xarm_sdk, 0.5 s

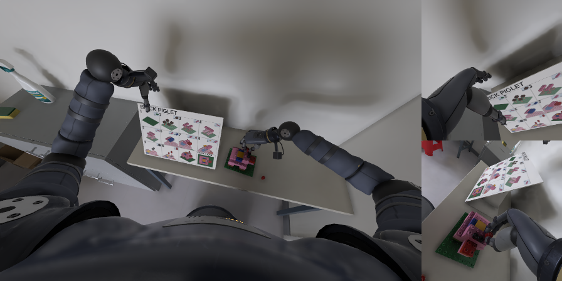R 463 -148 887, 2 2 -100, 26 97 2, 7, tips 14 34 124, 23 55 125, 6 57 125, -10 43 56, -22 41 51. L 535 282 1110, 0 0 -100, -100 0 0, 96, tips 15 12 123, 21 -106 124, 4 -106 125, -13 -107 122, -28 -104 102. Base. Camera 118 6 1508, 52 5 -85, 9 -100 0
right.set_servo_cartesian([462.5, -147.7, 886.5, 178.6, 1.1, 165.0])
right.set_gripper_position(61)
right.move_thumb(14.2, 34.0, 124.2)
right.move_index(23.5, 54.6, 125.2)
right.move_middle(5.8, 57.2, 125.1)
right.move_ring(-10.4, 43.2, 55.6)
right.move_little(-21.8, 41.4, 50.6)
left.set_servo_cartesian([535.2, 282.2, 1110.4, 180.0, 0.0, -90.0])
left.set_gripper_position(850)
left.move_thumb(15.1, 12.0, 123.1)
left.move_index(21.1, -105.7, 124.2)
left.move_middle(4.0, -106.2, 125.3)
left.move_ring(-12.5, -106.9, 121.5)
left.move_little(-28.1, -104.4, 102.2)
base.move(0.0, 0.0, 0.0)

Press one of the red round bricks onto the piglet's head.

right.set_servo_cartesian([466.5, -146.2, 884.9, 178.7, 1.0, 165.0])
right.set_gripper_position(0)
right.move_thumb(16.3, 47.8, 119.9)
right.move_index(22.3, 49.5, 122.7)
right.move_middle(5.5, 49.2, 121.1)
right.move_ring(-10.7, 43.5, 55.3)
right.move_little(-21.0, 40.6, 51.5)
left.set_servo_cartesian([535.4, 282.0, 1110.4, 180.0, 0.0, -90.0])
